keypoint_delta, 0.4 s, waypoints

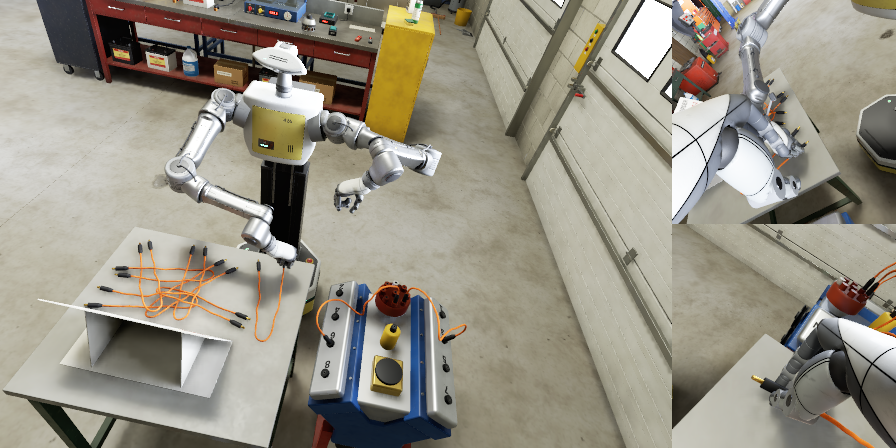R -35 1149 1025, -1 99 17, 100 1 0, 0, tips 17 38 134, 18 59 135, 7 48 68, -11 47 60. L 157 857 1044, 3 100 3, 99 -3 -11, 15, tips 15 -29 134, 16 -73 135, 7 -46 80, -11 -44 71. Base. Camera 1200, 10 66 74, 99 -14 0

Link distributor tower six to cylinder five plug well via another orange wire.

R499496499502500501502500501t503533485i507469483m500500500r500500500 L500500500504500500496500501t500500500i500500500m500500499r500500500 B500500500
